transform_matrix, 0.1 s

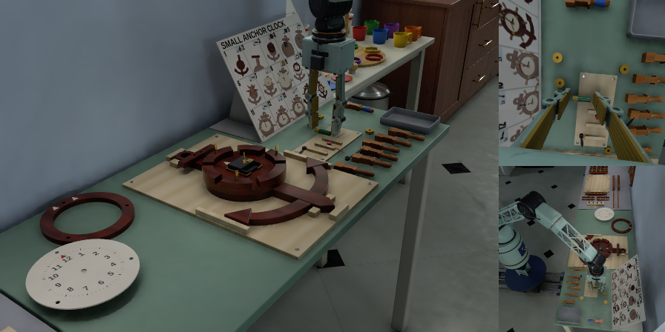R 885 -399 28, 0 0 -100, -100 5 0, 61. Base. Camera 175 898 657, 53 -71 -46, -80 -60 -1
matrix: -0.051 -0.999 -0.004 0.885 -0.999 0.051 -0.001 -0.399 0.001 0.004 -1.000 0.028; gripper: 0.061
base: 0.000 0.000 0.000

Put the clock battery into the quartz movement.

matrix: -0.051 -0.999 0.004 0.884 -0.999 0.051 -0.006 -0.398 0.006 -0.004 -1.000 0.028; gripper: 0.021
